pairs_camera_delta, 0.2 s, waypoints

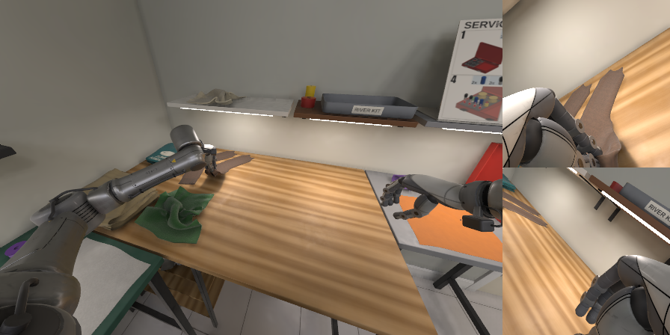R 381 109 449, -5 67 74, -18 -74 65, 20, tips 16 32 134, 25 68 135, 6 69 136, -11 70 131. L -172 2 744, 2 77 64, -15 63 -76, 0, tips 17 -42 135, 26 -53 135, 7 -53 136, -11 -52 132. Base. Head 15 33. Camera 499, 0 -84 -55

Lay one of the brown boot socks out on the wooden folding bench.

R: position x=+0 y=+0 z=+0 rotation rx=+0.6 ry=+0.0 rz=+0.0 grip=-1 thumb thumb_x=+0 thumb_y=+0 thumb_z=+0 middle middle_x=+0 middle_y=+1 middle_z=+0 | L: position x=+3 y=-10 z=-5 rotation rx=+0.9 ry=+0.8 rz=+0.6 thumb thumb_x=+7 thumb_y=-44 thumb_z=-26 index index_x=-8 index_y=+25 index_z=-13 middle middle_x=-3 middle_y=+14 middle_z=-8 ring ring_x=+0 ring_y=+0 ring_z=+0 | base forward=+0 left=+0 turn_left=-0.1
